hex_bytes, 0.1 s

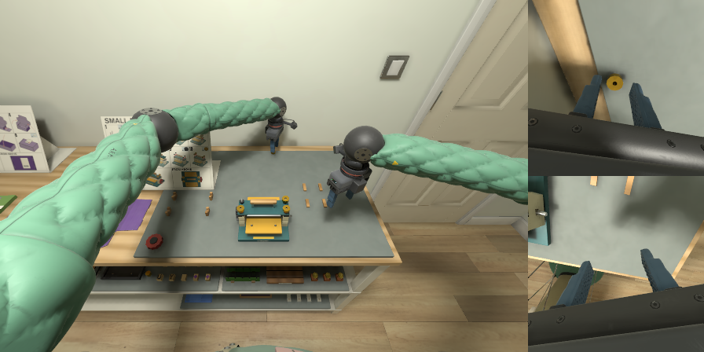R 237 501 398, 0 100 0, 90 0 44, 65. L 50 615 817, 0 100 0, -39 0 -92, 39. Base. Camera 670, 0 71 71, 100 0 0

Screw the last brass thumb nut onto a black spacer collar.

7FD8038008008008006837DF7FC83D800800800A49800800800
